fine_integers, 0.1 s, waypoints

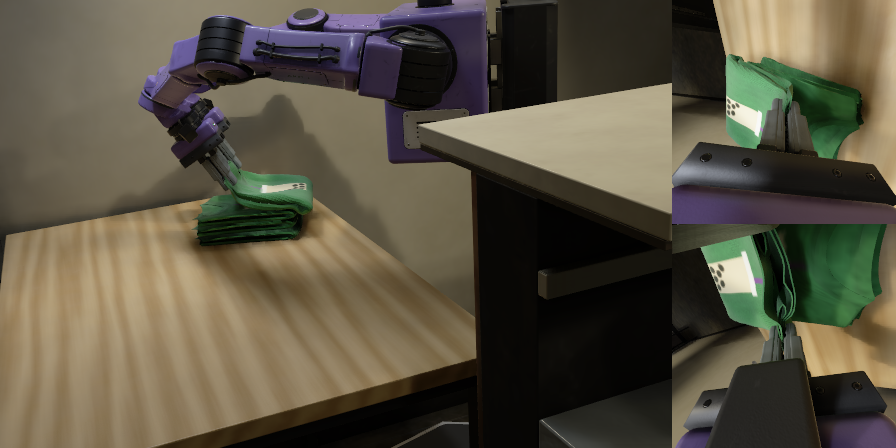R 509 -135 129, -49 -12 -86, 84 20 -50, 7. L 478 -3 130, -49 -12 -86, 84 20 -50, 7. Base. Camera -44 1421 526, 20 -93 -32, -98 -18 -8
50888,-13519,12863,-17058,-21650,5865,711,47758,-336,12957,-17085,-21634,5828,727,0,0,0

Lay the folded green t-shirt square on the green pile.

51563,-13369,11746,-17311,-21966,5394,456,48324,-172,11729,-17106,-21673,5776,579,49,0,-8
